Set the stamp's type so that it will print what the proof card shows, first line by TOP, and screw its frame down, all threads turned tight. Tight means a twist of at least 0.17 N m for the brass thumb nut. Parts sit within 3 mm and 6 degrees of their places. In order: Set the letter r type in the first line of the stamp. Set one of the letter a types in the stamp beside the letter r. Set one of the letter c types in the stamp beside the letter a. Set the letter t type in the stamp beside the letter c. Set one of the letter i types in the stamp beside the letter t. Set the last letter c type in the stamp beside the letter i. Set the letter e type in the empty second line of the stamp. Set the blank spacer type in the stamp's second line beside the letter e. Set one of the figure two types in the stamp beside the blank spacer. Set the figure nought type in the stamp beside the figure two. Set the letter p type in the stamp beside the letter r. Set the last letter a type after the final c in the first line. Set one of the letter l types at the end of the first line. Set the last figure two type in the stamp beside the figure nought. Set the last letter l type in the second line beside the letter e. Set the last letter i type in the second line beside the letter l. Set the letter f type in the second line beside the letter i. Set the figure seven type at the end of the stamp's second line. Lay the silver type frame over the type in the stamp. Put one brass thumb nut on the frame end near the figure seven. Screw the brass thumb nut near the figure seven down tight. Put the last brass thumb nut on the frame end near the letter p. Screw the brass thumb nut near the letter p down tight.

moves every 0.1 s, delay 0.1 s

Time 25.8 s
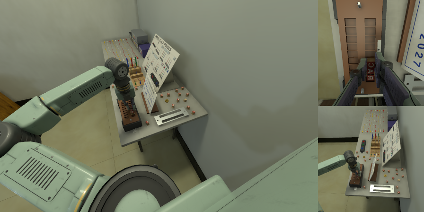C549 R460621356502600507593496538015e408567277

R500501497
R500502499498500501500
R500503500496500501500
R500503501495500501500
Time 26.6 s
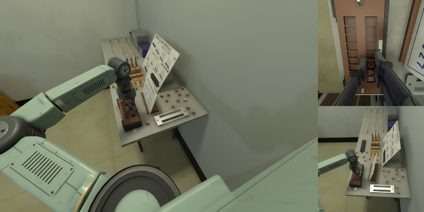C549 R460622356500600500593500538015e410566281

R500501500500500500510
R500501500499500500509
hold
hold
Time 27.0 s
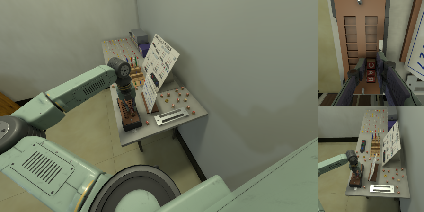C549 R460623356500600500593500538024e410566281

R500494501
R501484501
R509474505501501500500
R521469512
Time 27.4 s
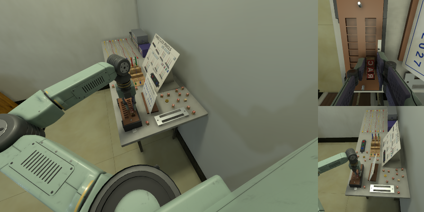C549 R460618356500600500593500538024e410565281

R531465519500502501500
R538461523500504501500
R537462522501505501500
R531469519502506501500
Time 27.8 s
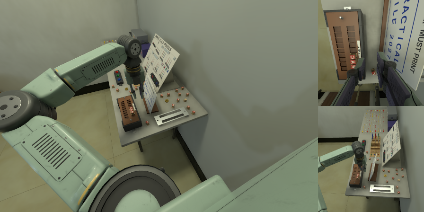C549 R474603365499600501594500534024e418556292

R529477519502509502500e523490526
R533482520502512503500
R536489520502514503500
R536497517503514503500
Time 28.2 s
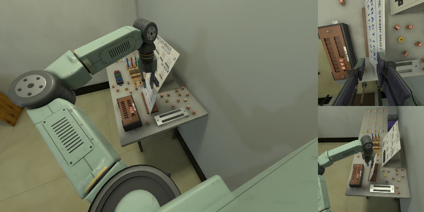C549 R487593373496600503598503520024e428550304

R535506516502514503500
R538514517502517503500
R539520518502518503500
R534523517501517503500
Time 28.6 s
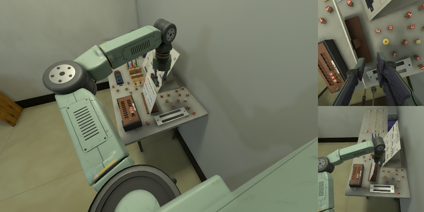C549 R503597380493599507600507496024e440550315

R529524518501516502500
R528527522501514502500
R529530527501512502500
R532535533501510502500
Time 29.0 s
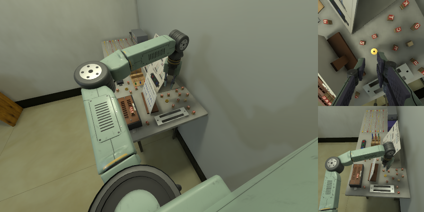C549 R516607389491599509596512475024e452555324

R532538537501507501500
R532538539501504501500
R527533535501502501500
R520525527
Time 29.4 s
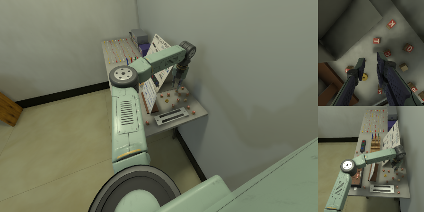C549 R530623404489599510593514466024e470563333

R511515516
R504507507
R500502502
hold
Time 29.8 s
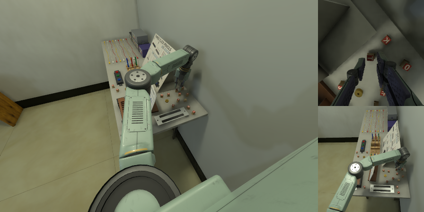C549 R534629410489599511593514466024e481568336

hold
R500506501500501500500
R499513502
R498517503501501499500
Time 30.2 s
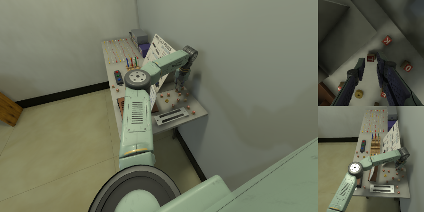C549 R534630410489599511593514465024e480568336

R498514503
R499508501
hold
hold
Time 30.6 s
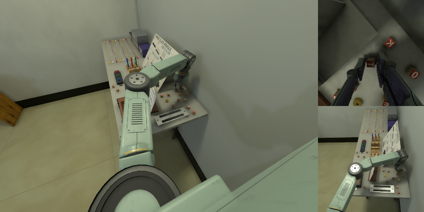C549 R533635411490599512593514465024e479571336

R499500500500500500476
hold
hold
hold
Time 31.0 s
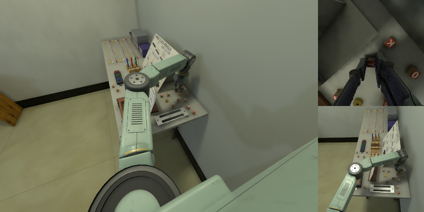C549 R533635411490599512593514465016e479571336

hold
hold
hold
hold
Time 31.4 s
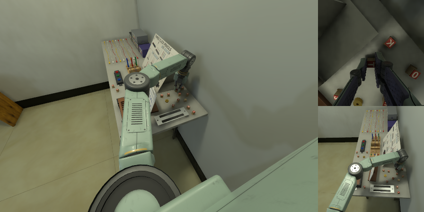C549 R533635411490599512593514465015e479571336

hold
hold
R502489499
R501478496
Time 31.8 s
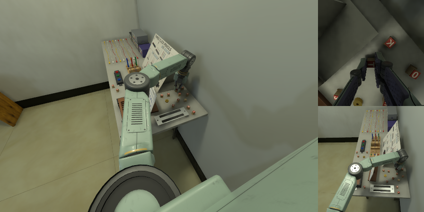C549 R533635411490599512593514465015e479571336

R496472487500499500500
R487471478500498500500
R479466468500496499500
R473460462499494499500e456479483
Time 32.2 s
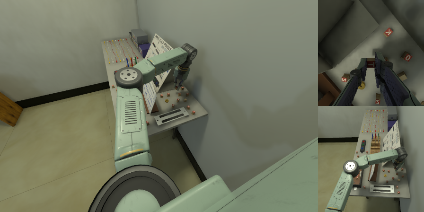C549 R530623404490599513593514467015e474565334

R469460464499490498500e457480480
R466463469500486498500e461481479
R469471477500485498500
R472475482500486497500
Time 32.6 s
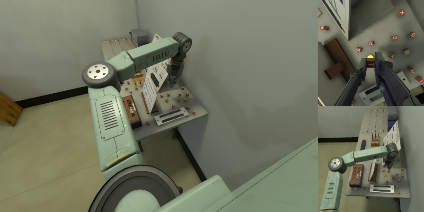C549 R517607390491599513598511482015e455556326

R467474482500485497500
R461472480500484496500
R463476481500487497500
R468482483499490498500
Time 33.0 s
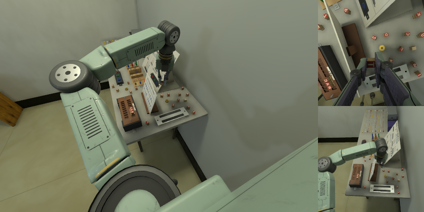C549 R503596382494599512600506503015e442551317

R467489481499490497500
R463495478500489496500
R465504480500489497500
R469513482499490498500
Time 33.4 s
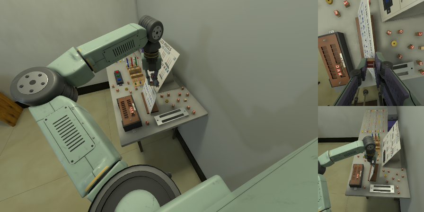C549 R488592374496599512598501518015e430549305

R465525482499490498500e473517473
R458533481500491498500e470524468
R455537480500493498500
R456537480500494499500
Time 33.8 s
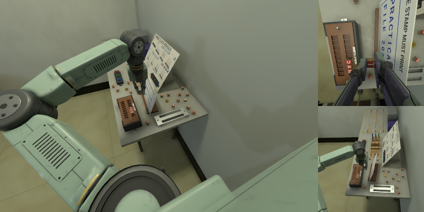C549 R472603366498599511595499532015e418555293

R464530485500495500500
R475520490499497500500
R488510495
hold
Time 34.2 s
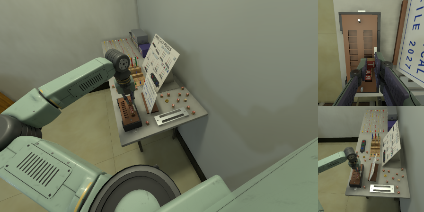C549 R459614360498599510593498537015e410563280

R499500500
hold
hold
hold
R500506500503499499500
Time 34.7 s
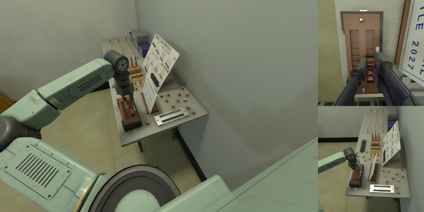C549 R458614360498599510593498537015e410564279

R500512499505499499500
R500514499
R500512499
R500509499
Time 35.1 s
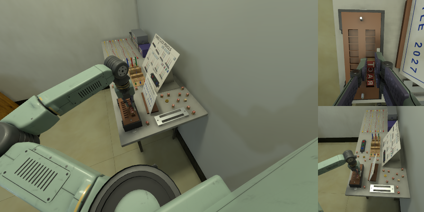C549 R458619360499599514592496538015e408566277

R500505499
R499502498
R498501498
R499501497
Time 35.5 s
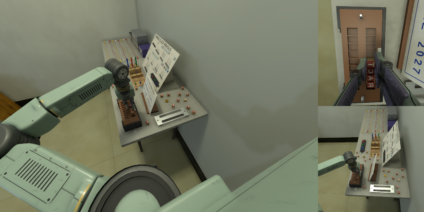C549 R458621359499599515592495538015e408568276

R500501497
R500502499498500501500
R500503500496500501500
R500503501495500501500
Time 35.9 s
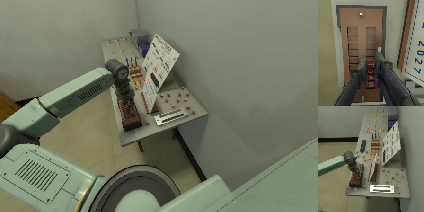C549 R458621359499599514592496538015e408568276

R500503502495500501500
R500502501496500501500
hold
hold
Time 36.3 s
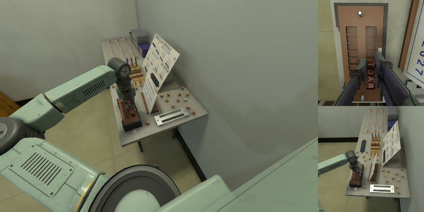C549 R458622359497600507592500538015e409567280

hold
hold
R500500500500500500510
R500500500500500500509
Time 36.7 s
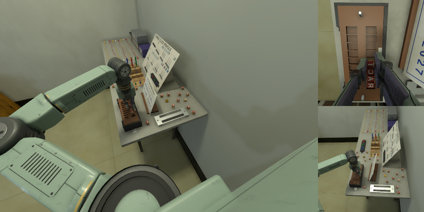C549 R458622359497600507592500538015e409566280

hold
hold
hold
R500494500
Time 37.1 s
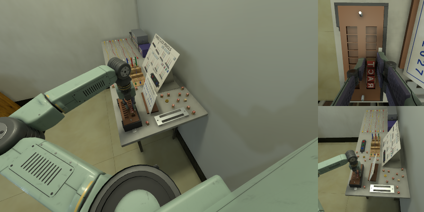C549 R458622359497600507592500538024e409567280

R501484499500500500506
R509475494
R521471487
R533472482499499500500
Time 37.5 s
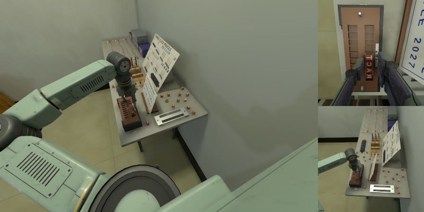C549 R461614358497600508592500538030e410563280

R542475478499498499500
R542486479499498499500
R537498482e508495514
R536509486498498499500e508502518
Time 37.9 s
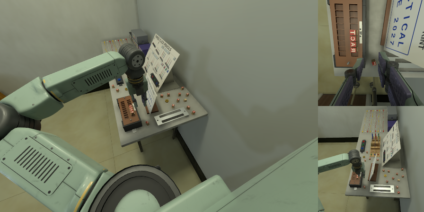C549 R477606349498600507592499540030e413556283

R540515489498497499500
R543516494498496499500
R541512500499496499500
R540511504499496499500
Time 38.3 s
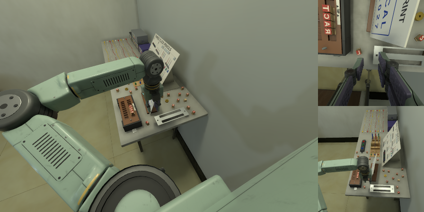C549 R494612345498600504589500545030e418556293

R539510506499496499500
R542510508499496499500
R546511510499497499500
R546511511499497499500
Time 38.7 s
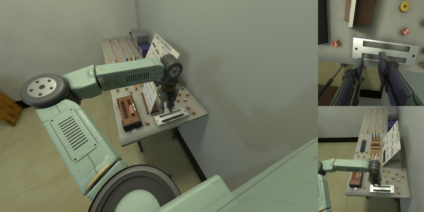C549 R512616348499600503587500550030e429554307

R538510509
R537510510500498499500e530509525
R545513512500497499500
R552516514499495499500
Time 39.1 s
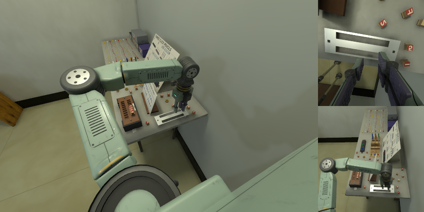C548 R530621353499600501585500553030e444556320

R553516515499495499500
R546514512500495499500
R535511509500496499500
R520506506
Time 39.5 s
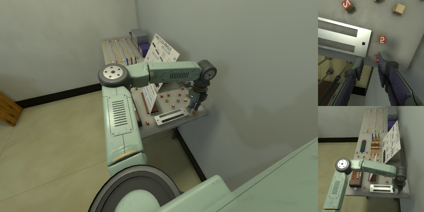C549 R551627358499600499581501559030e463560330

R507502503501499499500
R501500501
hold
R500500500500500500500
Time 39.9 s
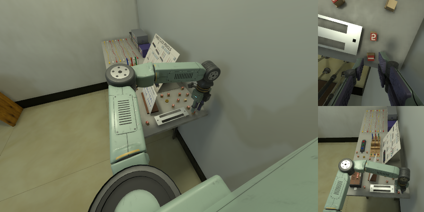C549 R554628359500600500580500560030e468561332

R500504500
R500511501
R499516501
R499516501
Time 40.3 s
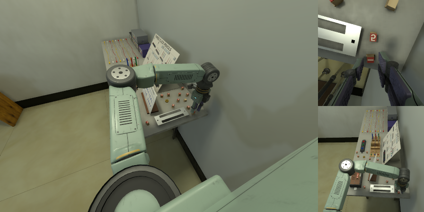C549 R554631360500600500580500560030e468562332

R499511500
hold
R500501500
R500500500500500500470
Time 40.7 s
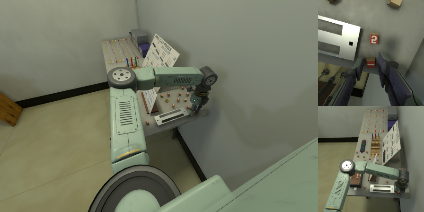C549 R554635360500600500580500560030e468564333

hold
hold
hold
hold
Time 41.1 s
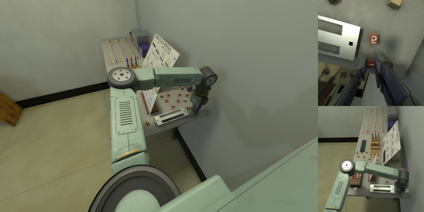C549 R554635360500600500580500560016e468564333

hold
hold
hold
hold
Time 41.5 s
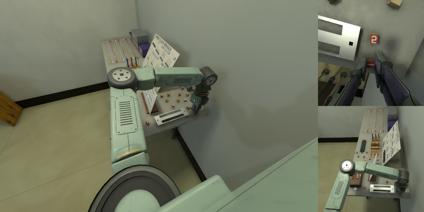C549 R554635360500600500580500560015e468564333

hold
R500489500
R499478500
R495470497
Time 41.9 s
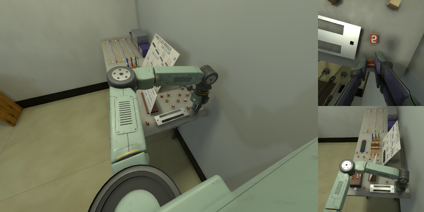C549 R554632359500600500580500560015e468563332

R488470492500501501500
R472477482500503500500
R457486472500503500500e453493479
R449491467500503500500
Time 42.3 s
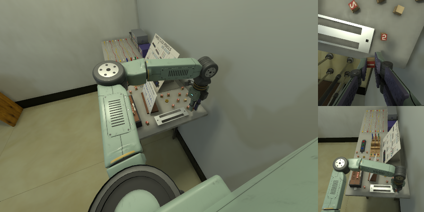C549 R545621354500600501581499558015e461557329

R446493465500504501500
R444493467500505501500
R444493472499504500500
R441492480499504500500e451505454
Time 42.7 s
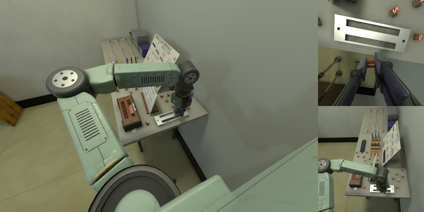C549 R522618340500600502585498553015e438554315

R439492489500505501500e455509452
R438492501500505501500
R440492512500504501500
R442492523500504500500
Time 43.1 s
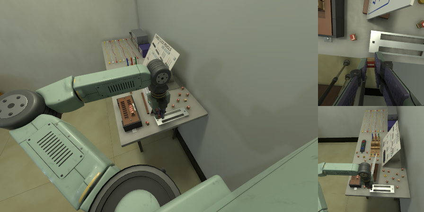C549 R497614337501600503588498548015e419557295

R444492531500504500500
R448493536500504501500
R449494539501504501500
R451497539501504501500
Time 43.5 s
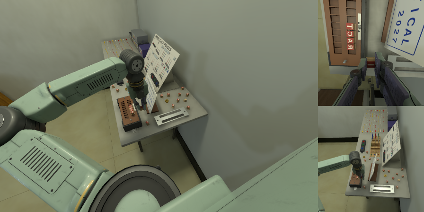C549 R474611350501600502591498542015e412560284

R455501536501504501500
R469509526e500510504
R484515514501501501500
R494512506
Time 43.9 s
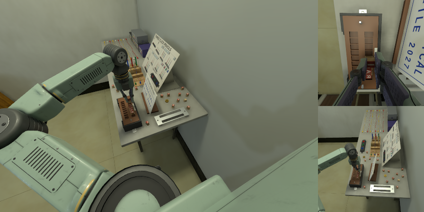C549 R458613363501600503592498538015e412563284

hold
hold
hold
R500506500503500499500
R500512500504500499500
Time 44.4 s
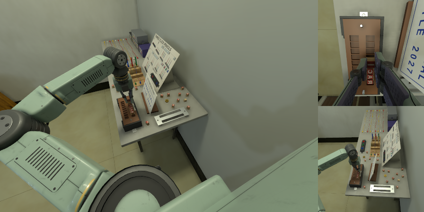C549 R457615364500600503592498538015e412565284

R500514499503500499500
R500512499
R500508499
R500504499
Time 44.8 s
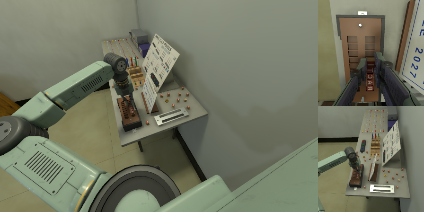C549 R457620364501600507592496538015e410568282

R499502498
R498501498
R499501497
R500501498
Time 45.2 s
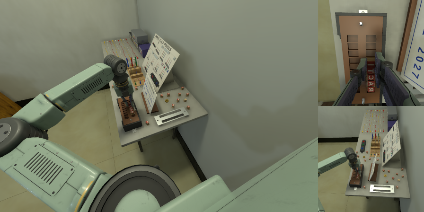C549 R456621363502600508592496538015e410568281

R500502499498500501500
R501503500496500501500
R501503501495500501500
R501503502495500501500
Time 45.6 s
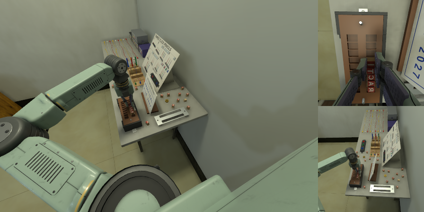C549 R457621363501600505592497538015e410568282

hold
hold
R499500500500500500500
hold
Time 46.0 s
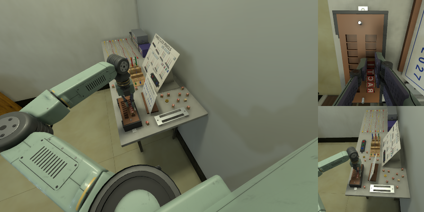C549 R457622363500600501593500538015e411568285

R500500500500500500510
R500500500500500500509
hold
hold
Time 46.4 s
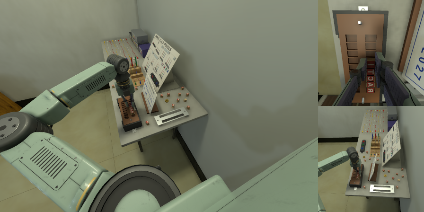C549 R457622363500600501593500538019e411568285

R500499500
R501490500
R504480500500500500506
R516472498500501500500
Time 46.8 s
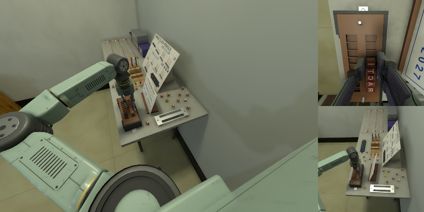C549 R457621363500600501593500538024e412567285

R530470495500502500500
R540466494
R545463493499502500500
R545464493499503500500
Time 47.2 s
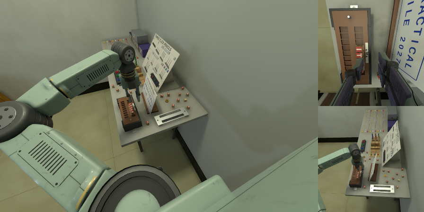C549 R468608362500600501593500536030e415559289

R542470494500503500500
R537479495500503500500e516489518
R534485495499503500500
R536492495499503499500
